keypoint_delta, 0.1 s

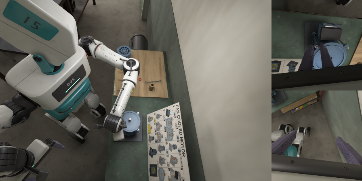R -285 662 7, 0 100 0, -52 0 -86, 128. L -7 840 184, 12 98 12, -24 -9 97, 19. Base. Camera 1019, 8 88 46, 100 -9 0

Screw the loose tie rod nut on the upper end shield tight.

R500500500 L499501500498503479502497521
